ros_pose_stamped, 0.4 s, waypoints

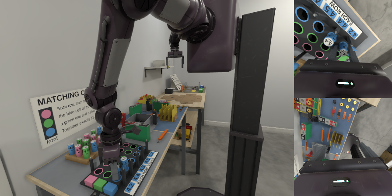R 381 -319 404, 0 0 -100, -82 -57 0, 110. L 251 463 54, -1 0 -100, -73 68 0, 35. Base. Camera -94 710 407, 59 -78 -22, -80 -59 -5
right_pose: {position: {x: 0.3811, y: -0.3190, z: 0.4040}, orientation: {x: 0.887, y: -0.461, z: -0.002, w: 0.002}}
right_gripper: {position: 0.1100}
left_pose: {position: {x: 0.2510, y: 0.4631, z: 0.0537}, orientation: {x: 0.400, y: -0.916, z: -0.001, w: 0.003}}
left_gripper: {position: 0.0349}
base: {forward: 0.0000, left: 0.0000, turn_left: 0.000}

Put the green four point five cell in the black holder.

right_pose: {position: {x: 0.3805, y: -0.3191, z: 0.4041}, orientation: {x: 0.887, y: -0.461, z: -0.002, w: 0.002}}
left_pose: {position: {x: 0.2616, y: 0.4544, z: 0.1134}, orientation: {x: 0.431, y: -0.902, z: 0.000, w: 0.002}}
base: {forward: 0.0000, left: -0.0001, turn_left: 0.000}
